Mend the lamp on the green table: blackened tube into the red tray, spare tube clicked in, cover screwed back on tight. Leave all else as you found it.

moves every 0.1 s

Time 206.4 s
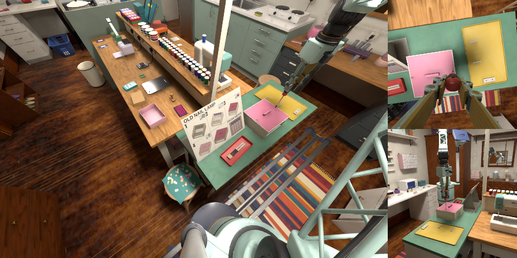C557 R643627401500600500592500539031e601480311

R500499500500459500500
R500500499500459500500
R500500499500459500500
R500500499500458500500
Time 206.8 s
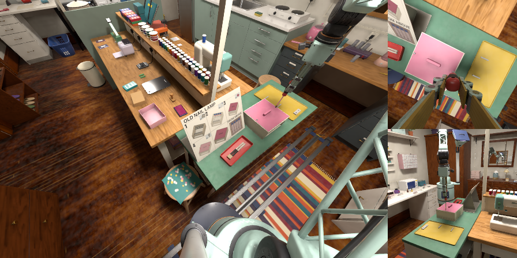C557 R643627401500600500553500585031e601480311

R500499500500458500500
R500500500500460500500
R500503500500473500500
R500506500
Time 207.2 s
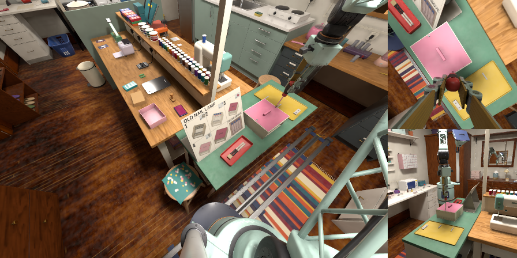C557 R643627401500600499509501600031e601480311

R500505500500512500500
R500505500501531500500
R500505500500541500500
R500505500500543500500
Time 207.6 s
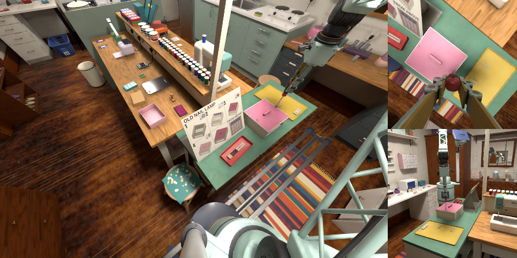C557 R643627401500600500550500587031e601480311

R500506501500543500500
R500506500500543500500
R500505500500543500500
R500505500499544500500
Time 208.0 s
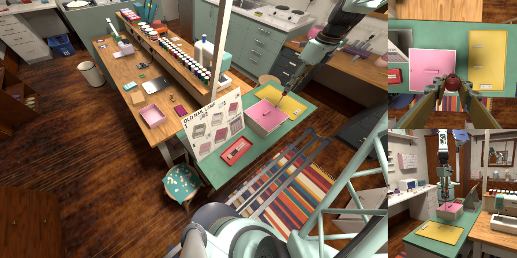C557 R643627402500600500591500542031e601480311

R500505500500544500500
R500506500499544500500
R500506500499543500500
R500505500499543500500
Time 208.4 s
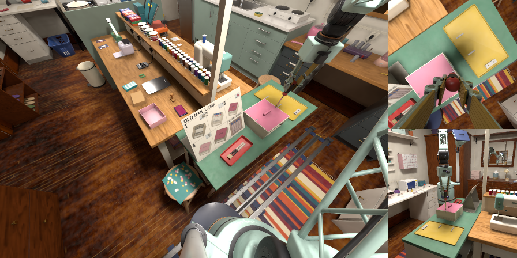C557 R643627402500600500598500481031e601480311

R500505499500543500500
R501505499500543501500
R501506499500544501500
R500506500499544501500
